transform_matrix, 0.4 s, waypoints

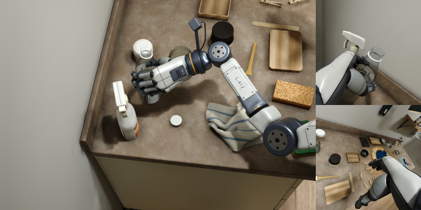R 457 25 343, 0 0 -100, 100 0 0, 96, tips 15 -12 123, 21 106 124, 4 106 125, -13 107 122, -28 104 102. L 603 463 144, 77 36 -52, 29 -93 -23, 34, tips 16 -21 123, 21 -69 125, 4 -71 125, -13 -79 122, -28 -80 109. Camera 58 736 1080, 41 -23 -88, -60 -80 -7
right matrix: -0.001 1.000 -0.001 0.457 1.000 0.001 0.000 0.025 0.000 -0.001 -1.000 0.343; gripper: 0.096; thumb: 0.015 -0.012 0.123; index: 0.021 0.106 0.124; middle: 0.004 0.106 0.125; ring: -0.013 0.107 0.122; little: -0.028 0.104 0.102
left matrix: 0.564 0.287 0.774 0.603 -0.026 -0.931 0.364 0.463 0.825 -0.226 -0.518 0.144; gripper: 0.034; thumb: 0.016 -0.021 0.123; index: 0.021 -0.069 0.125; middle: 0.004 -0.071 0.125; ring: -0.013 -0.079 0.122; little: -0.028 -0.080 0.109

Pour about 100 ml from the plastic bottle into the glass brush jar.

right matrix: -0.001 1.000 0.000 0.456 1.000 0.001 0.001 0.025 0.001 0.000 -1.000 0.343
left matrix: 0.710 0.163 0.686 0.582 -0.232 -0.864 0.446 0.450 0.665 -0.476 -0.575 0.149; gripper: 0.019; thumb: 0.016 -0.041 0.119; index: 0.021 -0.059 0.122; middle: 0.005 -0.064 0.123; ring: -0.013 -0.076 0.122; little: -0.027 -0.077 0.109
